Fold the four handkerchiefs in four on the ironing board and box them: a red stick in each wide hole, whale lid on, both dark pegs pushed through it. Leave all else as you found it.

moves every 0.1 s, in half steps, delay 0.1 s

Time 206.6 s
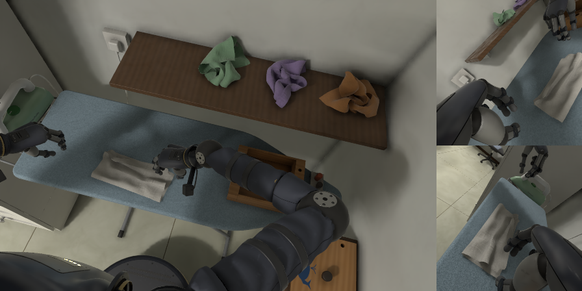C562 R476713339494600501406494532042t515518624i523575625m506575625r490540566l479539559e557633290 L396700349520597516429526435017t515469624i524437625m506437625r490460566l479461560e313659269

R440514510500500496500
R440518510500502496500
R441520507499502496500
R441522507499502496500
R443524506500500496500 L500500500
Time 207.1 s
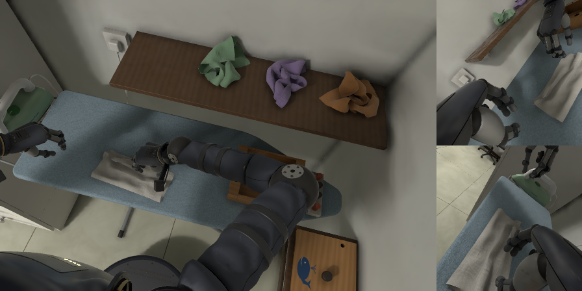C562 R459718342498600500406498533042t515518624i523575625m506575625r490540566l479539559e544635302 L396700349520597516429526435017t515469624i524437625m506437625r490460566l479461560e313659269

R445526506
R448532504
R454538502500502500500e456528519
R470542500
R487540500
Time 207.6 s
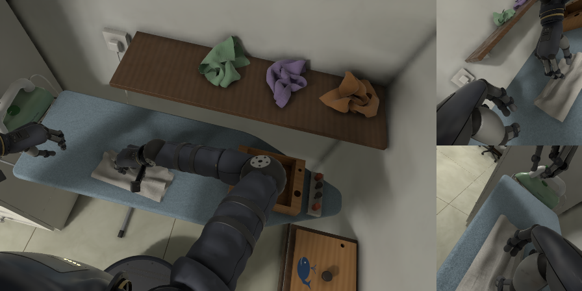C562 R445727343500600500406500534042t515518624i523575625m506575625r490540566l479539559e532642308 L396700350520597516429526435017t515469624i524437625m506437625r490460566l479461560e313659270

R497534499
R500524500
R502514499t500500501
hold
hold
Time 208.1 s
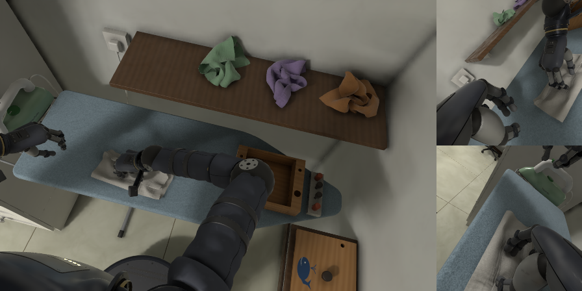C562 R445734343500600500406500534042t515518624i523575625m506575625r490540566l479539559e530646307 L396700350520597516429526435017t515469624i524437625m506437625r490460566l479461560e313659269

hold
hold
R500502500
R500504500
R500506500t500500499
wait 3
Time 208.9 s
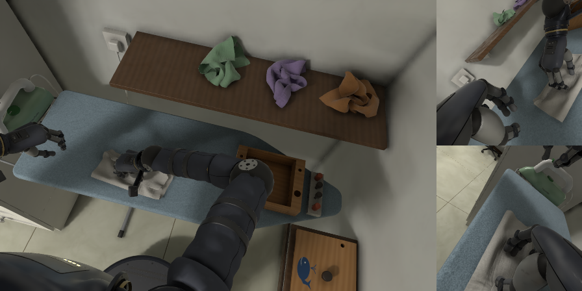C562 R445734343500600500406500534042t515518624i523575625m506575625r490540566l479539559e530646307 L396700349520597516429526435017t515469624i524437625m506437625r490460566l479461560e313659269

hold
R504506499t500505500i500496500m500495500
R507506497
R509506497i500495500
R507506497i500495500m500495500
R507506497t500503500m500495500
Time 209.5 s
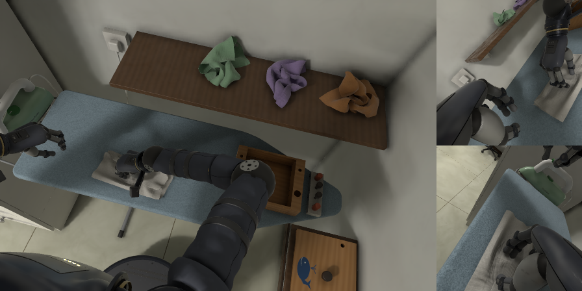C562 R446734343500600500406500534033t515522624i524570625m506570625r490540566l479539559e531646307 L396700349520597517429526435017t515469624i524437625m506437625r490460566l479461560e313659269

R509506497i500495500m500495500
R511506496t500503501i500495500m500495500
R511506494t500502501i500495500m500495500
R511506494t500502501i500494500m500495500
R509506497t500503500i500494500m500495500
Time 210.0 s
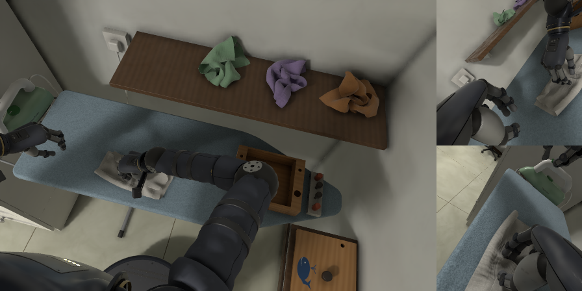C562 R447734342499600500406499534020t515528624i524564626m506562625r490540566l479539559e533646306 L396700349520597516429526435017t515469624i524437625m506437625r490460566l479461560e313659269

R509506497t500503501i500494500m500495500
R511506496t500503501i500493500m500495500
R511506496t500503500i500493499m500494499
R511506496t500505500i500493499m500494500
R511506496t500504500i500493499m500495500
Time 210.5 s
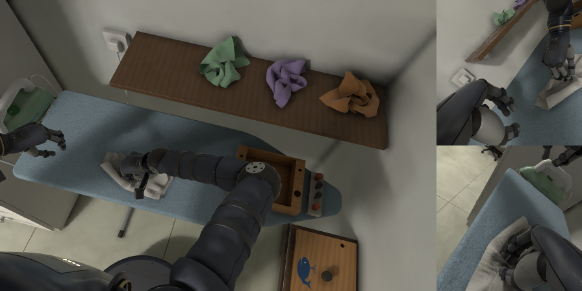C562 R449734341499600500406499534005t515535624i524556626m507554625r490540566l479539559e534645305 L396700349520597516429526435017t515469624i524437625m506437625r490460566l479461560e313659269

R509506497t500503500m500495500
R507506497t500504500i499495499m500494499
Rt500505500i499494499m500499499
hold
Rt500503499i499498499m499496499
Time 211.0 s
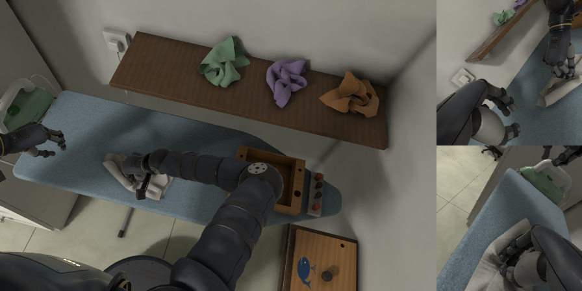C562 R450734341499600500406499534000t515538625i525551626m507553626r490540566l479539559e535645305 L396700349520597517429526435017t515469624i524437625m506437625r490460566l479461560e313659269

Rt501511496i498494498m499491497r500500499l500500499
Rt502519493i497490496m498487495r500500497l501500498
Rt503525490i496487495m498486493l501500497
Rr500500497
Rr500500497l501500497
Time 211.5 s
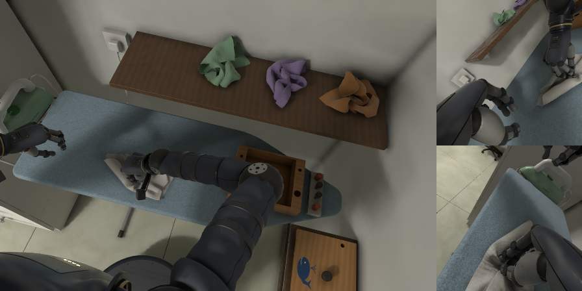C562 R450734341499600500406499534000t515538625i524550626m509551626r490540563l479539557e535645305 L396700349520597517429526435017t515469624i524437625m506437625r490460566l479461560e313659270

Ri496488495r500500497
Rr500500497l500500498
R504502499r500500497l500500498
R504496499l500501498
R502486499r500501497
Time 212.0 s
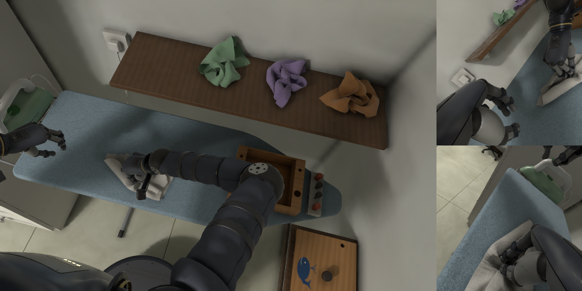C562 R450734341500600500406500534000t515538625i524550626m509551626r490540559l479539553e535645305 L396700350520597516429526435017t515469624i524437625m506437625r490460566l479461560e313659269

R500476500m496486493l500501499
R500472500l500501499
R499472498499498498500r499501499
R500470500t503526490l500501499
R498470501r500501499l500501499
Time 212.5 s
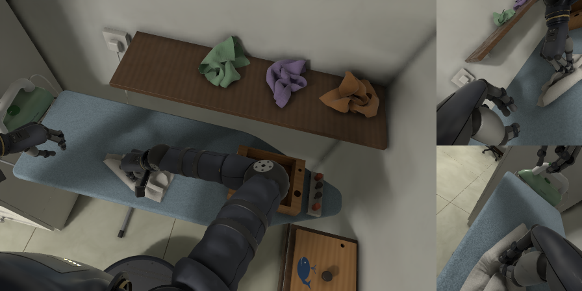C562 R450726341500600500406500533000t515538625i524550626m509551626r490541557l478541552e537641305 L396700349520597516429526435017t515469624i524437625m506437625r490460566l479461560e313659270

R500476500r500502499
R500482500t502526489i496488495
R500490500i496487495m496485492
hold
Rt503527489
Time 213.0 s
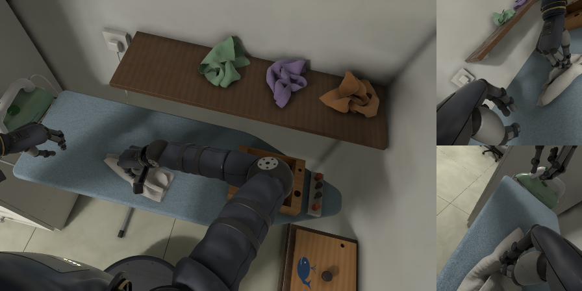C562 R450722341500600500406501533000t515538625i522549625m506550626r490543556l478542551e538639305 L396700349520597516429526435017t515469624i524437625m506437625r490460566l479461560e313659270

hold
hold
R500486500e501486504
R500470500
R500464500
R500466500500502500500
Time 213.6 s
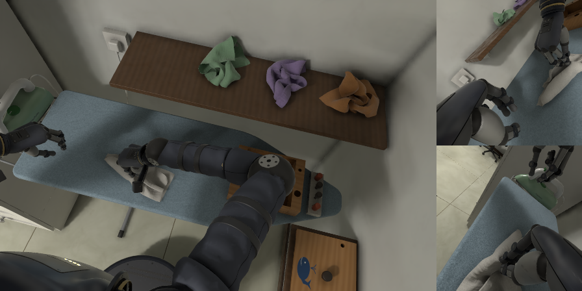C562 R450718341500600500406500533000t515538625i522549625m506549626r490543556l478542551e539635306 L396700350520597516429526435017t515469624i524437625m506437625r490460566l479461560e313659269

R500466500
R500468500
R500480500
hold
hold
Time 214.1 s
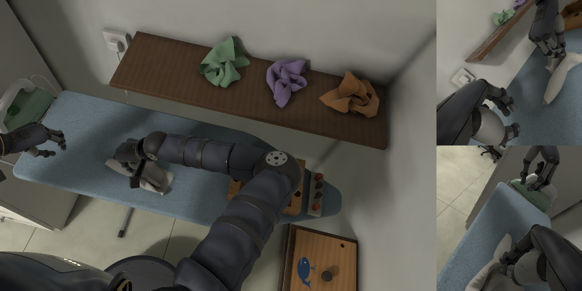C562 R450711341500600500406500534000t515538625i522549625m506549626r490543556l478542551e541632305 L396700349520597516429526435017t515469624i524437625m506437625r490460566l479461560e313659269

hold
R502498499 Lt500502500i500499500m500499500
R502486499501500502500 L503498501t500510500i500490500m500490500
R503470501501500504500 L503496501499502498500t500512500i500488500m500488500
R503456501502500506500 L503496503499504496500
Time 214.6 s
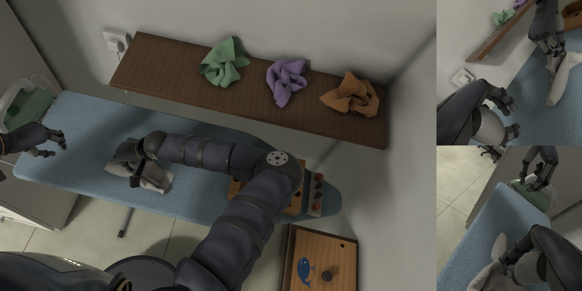C562 R450709341499600500406499534000t515538625i522549625m506549626r490543556l478542551e542630305 L396700350520597516429526435027t515474624i524432625m507432625r490460566l479461560e313659270

R505448502502500506500e517468494 L506496504499506496500
R510440503502500506500 L506494504498506494500
R512436504502498506500 L506492504498506494500
R513434506503498507500 L506492504498506494500
R513436506501500508500 L506492504497506493500
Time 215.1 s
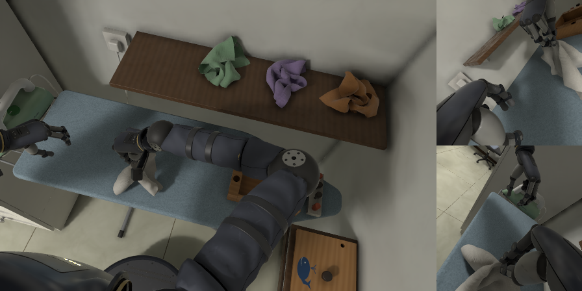C562 R452693342494600502406493533000t515538625i522549625m506549626r490543556l478542551e548622301 L398699351525596513426528438042t515481624i524425625m507425625r490460566l479461560e312657274

R517436506501500508500 L507492506497506493500
R519436506503500509500 L508494505498506494500
R522438507504500511500e526482473 L508494504498506494500
R524438508504500511500e524480474 L506494504496506495500
R526440507503500509500e526486471 L506492504498506494500
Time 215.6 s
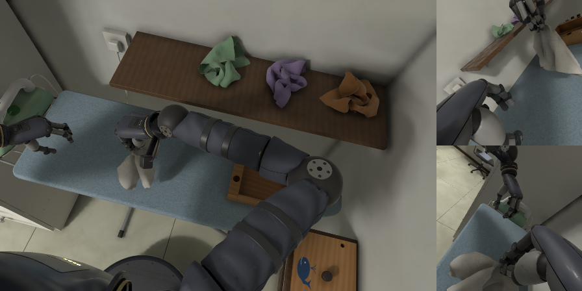C562 R457676344485599506407484533000t515538625i522549625m506549626r490543556l478542551e555617294 L400697352532594509425531442042t515482624i524425625m507425625r490460566l479461560e312656277

R528442507503500509500 L506492504498506494500
R526448507502500510500 L506494504498504494500
R524458506501500508500 L506496504498504494500
R519470506502500506500 L505496502
R513478506501500504500 L503498501499502498500
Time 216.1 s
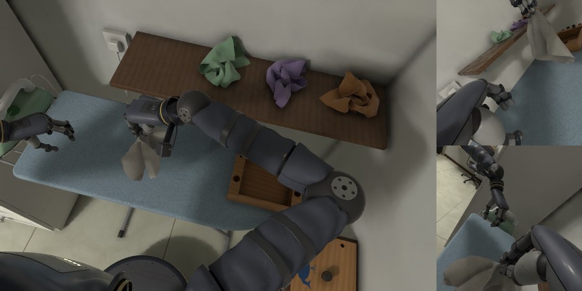C562 R464662346477597508409475533000t515538625i522549625m506549626r490543556l478542551e560617287 L401695353537593506424534445042t515482624i524425625m507425625r490460566l479461560e313657279

hold
hold
R499500498
L500500500
hold
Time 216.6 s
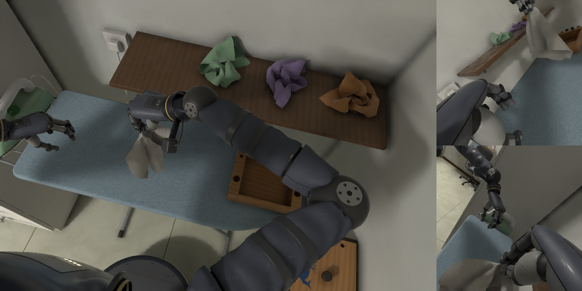C562 R465660347475597509409474532000t515538625i522549625m506549626r490543556l478542551e561617287 L402695353537593505424534445042t515482624i524425625m507425625r490460566l479461560e313657279

hold
hold
hold
hold
hold
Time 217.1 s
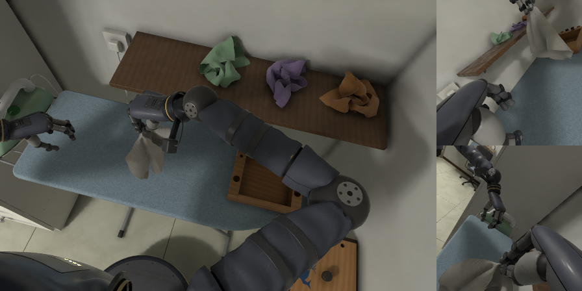C562 R465660347476597509409474532000t515538625i522549625m506549626r490543556l478542551e561617287 L402695353537593505424534445042t515482624i524425625m507425625r490460566l479461560e313657279

hold
hold
hold
R503500501501494502500 L508500505493502498500t500496500i500504500m500505500
R504500500501490502500 L518500508488502496500t500495500
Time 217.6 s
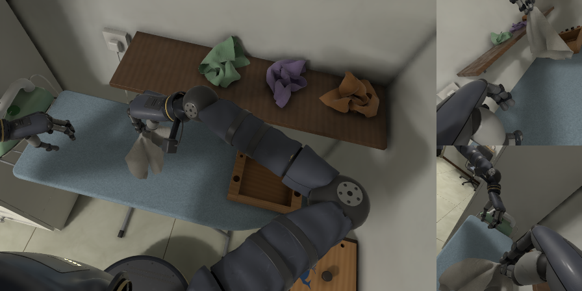C562 R465660346475597509409474532000t515538625i522549625m506549626r490543556l478542551e561617287 L402695353537593505424533445042t515481624i524425625m507425625r490460566l479461560e313658280

R506500500501486502500 L527498515483504496500i500504500
R508500499501480502500 L532500518479506495500t500496500i499501500m500502499
R508500499499478503500 L537500518477506496500t501488498i499505499m500506498r500500498l500500498
R509500501498476501500 L539500519474506495500t500497499i499502500m500503499r499500500l501500500
R508500499500476500500 L540500521474506495500t501489497i499506499m500506498r500499498l500500498
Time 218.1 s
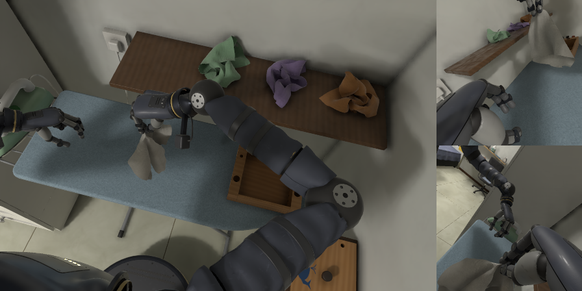C562 R467660346472596504405472516000t515538625i522549625m506549626r490543556l478542551e559622288 L410695357541590486422526443024t516471623i523431625m506433624r490460565l478461559e322665292

R508500499501476502500e493506509 L539500519474506495500t499506501i500498501m500497501r500500501l500500501
R510500498499476503500 L541500519474506495500i501498501l500500501
R510500498499476503500 L541500519474506495500
R508500499501476502500 L541502519474506495500
R509500501500476500500 L541502519476506494500
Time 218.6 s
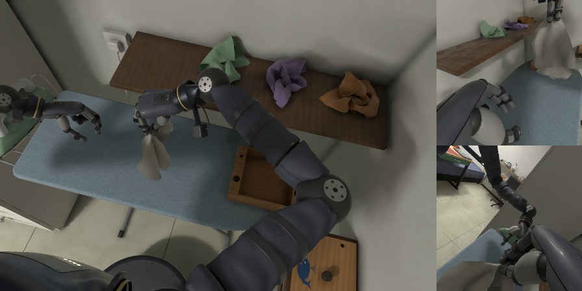C562 R469660346470595498405470494000t514538625i522549625m506549626r490543556l478542551e556624292 L422695361544581461420516443030t515475624i524430626m507431625r490460566l479461560e336670305

R508500499500476500500 L542502521476506494500
R508500499501476502500 L539502519474506495500
R508500499499478503500 L536500516476506494500
R507500497498482501500 L531500514482504496500
R504500499500488500500 L523502511488502496500
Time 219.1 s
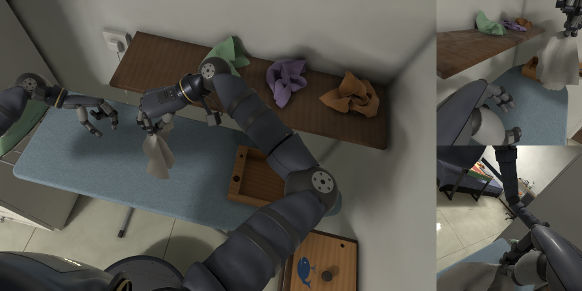C562 R472660345470595491409469474000t514538625i522548625m506549626r490543556l478542551e552626296 L432695365545568442417508445030t515476624i524430626m507431625r490460566l479461560e350672315

R502498499500492500500 L515502505490502497500
L507500502
R499500498500498500500
hold
R500500500
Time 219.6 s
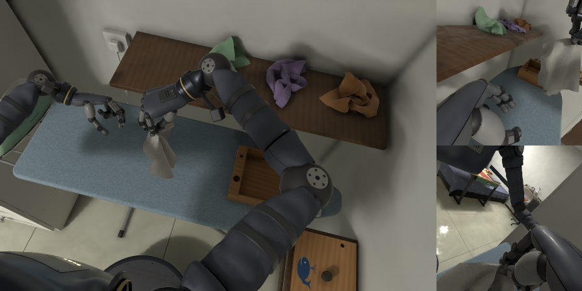C562 R472660345471595490410469468000t514538625i522548625m505549626r490543556l478542551e551626297 L435695366545563437416505446030t515476624i524430626m507431625r490460566l479461560e353672317

hold
hold
hold
hold
hold
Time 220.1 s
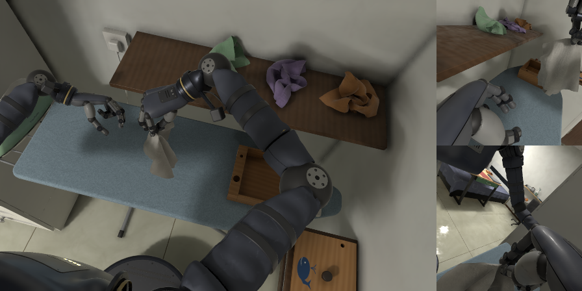C562 R472660345471595490410469469000t514538625i522548625m505549626r490543556l478542551e551626297 L435695366545563437416505445030t515476624i524430626m507431625r490460566l479461560e353672317

hold
hold
hold
hold
hold
R500500500500494500500
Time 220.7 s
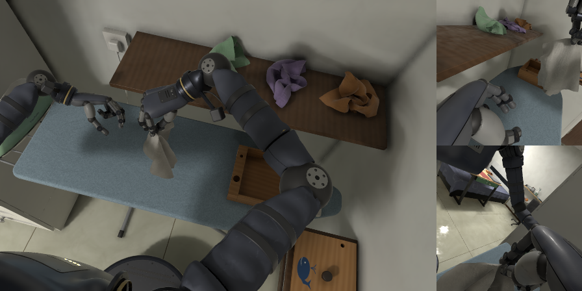C562 R472660345471595490410469469000t514538625i522548625m505549626r490543556l478542551e551626297 L435695366545563437416505445030t515476624i524430626m507431625r490460566l479461560e352672317

R500500500500488500500
R500498500500484500500e485492516
R501500502500480500500
R498500501502476499500
R498500501500474500500
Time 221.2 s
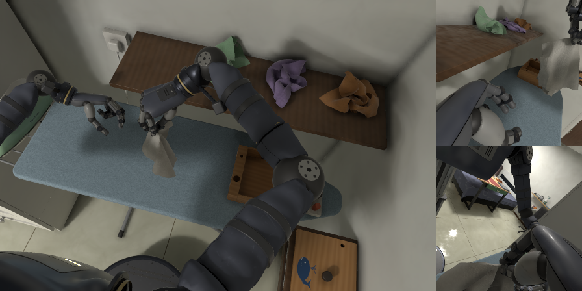C562 R472660345473595485417469454000t514538625i522548625m505549626r490543556l478542551e547626302 L435695366545563437416505445030t515476624i524430626m507431625r490460566l479461560e352672317

R498498501499474498500
R498498501499476498500
R500500500500474500500
R500500500500474500500
R498500501500474500500
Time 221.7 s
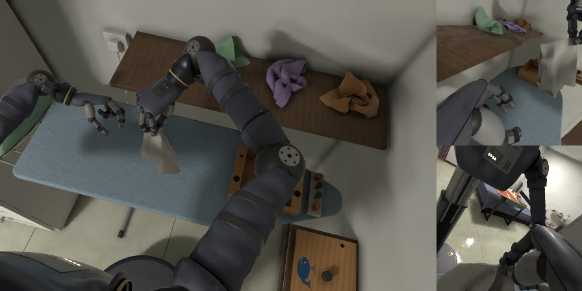C562 R472660345477595479430469436000t513538625i522548625m505549626r490543556l478542551e538626308 L435695366545563437416505445030t515476624i524430626m507431625r490460566l479461560e352672317

R498500501500474500500e469490520
R498498501502478499500
R500498500501482497500
R500500500499486498500 L500498500
R500500500500490500500
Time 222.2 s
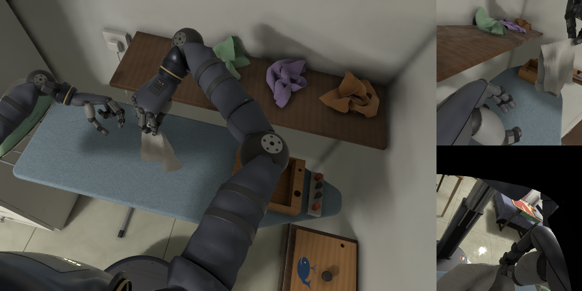C562 R472660345482595475444469423000t513538625i522548625m505549626r490543556l478542551e531624313 L435695366545563437416505445030t515476624i524430626m507431625r490460566l479461560e352672317

hold
R500500500500498500500
hold
hold
hold
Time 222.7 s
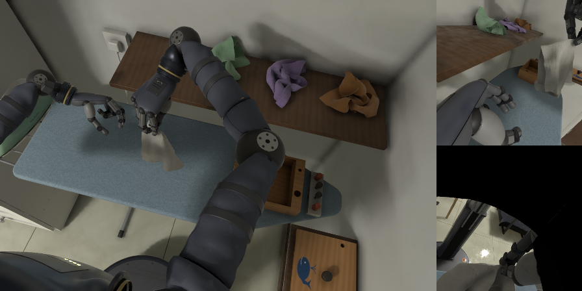C562 R472660345483595475446469422000t513538625i522548625m505549626r490543556l478542551e530624313 L435695367545563437416505445030t515476624i524430626m507431625r490460566l479461560e352672317

hold
hold
hold
hold
hold
hold
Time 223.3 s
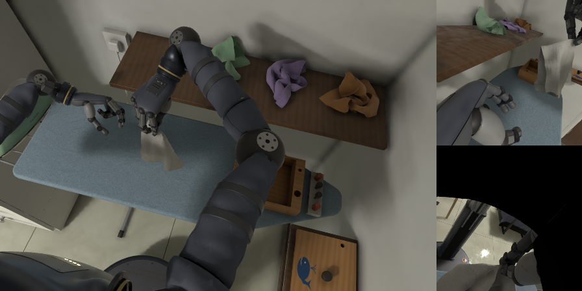C562 R472660345483595475446469422000t513538625i522548625m505549626r490543556l478542551e530624313 L435695367545563437416505445030t515476624i524430626m507431625r490460566l479461560e353672317

hold
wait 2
L501500497i500502499
R496502495500496500500 L502500489497498499500t501497500m500501500
R490504491500490500500 L503500480494494496500t501488498i499507499m500505499r500500498l500500498
R485506489500484500500 L506498470490492495500t501497500i500501500m500501500r500499500l501500500
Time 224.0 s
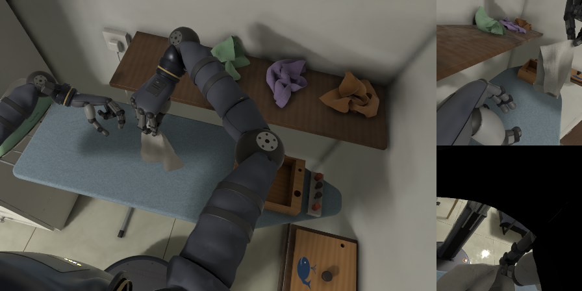C562 R471660345483595474448469420000t513538625i522548625m505549626r490543556l478542551e530624313 L436695364547562437418505444025t515472624i524433625m507432625r490460566l479461559e351673315

R482508485500480500500 L508498463490490495500t501488497i499506499m500506498r500500498l500500498
R482510485500480500500 L508498459489490493500t500505501i500498501m500500501r500500501l500500501
R482510485500480500500 L508498459487490494500
R482508485500480500500 L511498460487490494500t499507502
R482508485500480500500e479494508 L511498460489490493500
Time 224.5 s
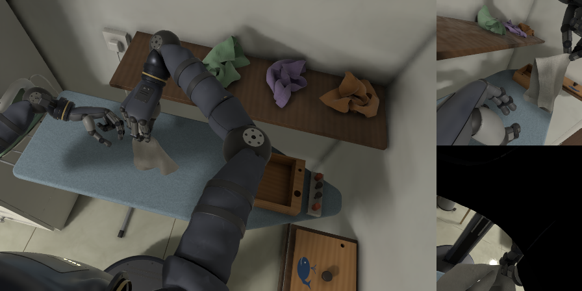C562 R466663341489595472464469412000t512538625i522547625m506550626r490543556l478542551e523626316 L439694354556552435424503436024t515472624i523434626m507434625r490460566l478461559e346677306

R482508485500480500500e478486510 L508500459489490493500
R482508485500480500500e479486508 L507500461487490494500
R487506488500484500500e483492506 L507498467490492495500
R491504493500490500500e487498505 L505498479494494496500
R497504497e494500502 L505500490
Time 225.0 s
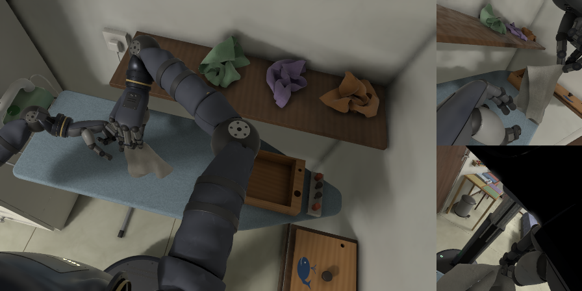C562 R462665337493595470479469407000t512538625i522547625m506550626r490543556l478542551e518623318 L441693344564543436429500429024t515473624i523434626m507434625r490460566l478461560e342680297

Re500498500
hold
hold
hold
hold
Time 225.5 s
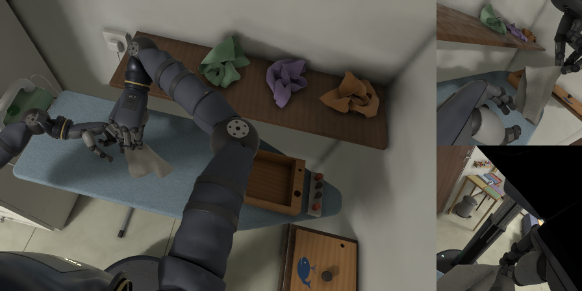C562 R462665337493595470479469407000t512538625i522547625m506550626r490543556l478542551e518623318 L441693344564543436429500429024t515473624i523434626m507434625r490460566l478461560e342680297

hold
hold
hold
hold
hold
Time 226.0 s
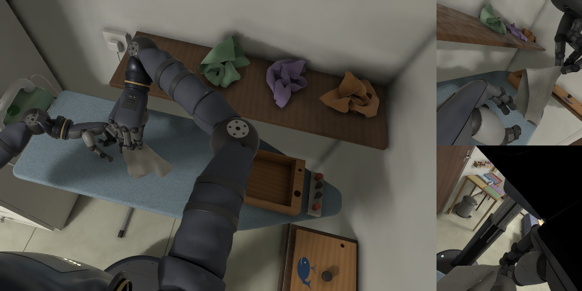C562 R462665337493595470479469407000t512538625i522547625m506550626r490543556l478542551e518623318 L441693344564543436429500429024t515473624i523434626m507434625r490460566l478461560e342680297

hold
hold
hold
hold
L499500498
